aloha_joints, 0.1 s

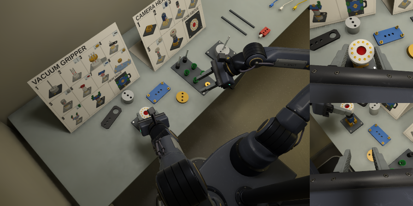R joints 87 38 110 123 141 -48 -20, 396 -163 215, 38 55 -74, 82 -57 0, 46. L joints -26 27 -9 130 17 -22 150, 484 57 113, 71 -30 -63, -39 -92 0, 55. Torso joints 510. Base. Camera 221 344 1064, 26 -33 -91, -70 -71 6
[-0.456, 0.476, -0.157, 2.261, 0.293, -0.386, 2.619, 0.50, 1.515, 0.655, 1.918, 2.142, 2.459, -0.833, -0.341, 0.42, 0.510, 0.000, 0.000, 0.000]

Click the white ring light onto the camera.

[-0.458, 0.474, -0.159, 2.261, 0.295, -0.383, 2.616, 0.62, 1.514, 0.656, 1.915, 2.143, 2.457, -0.832, -0.342, 0.42, 0.510, 0.000, 0.000, 0.000]
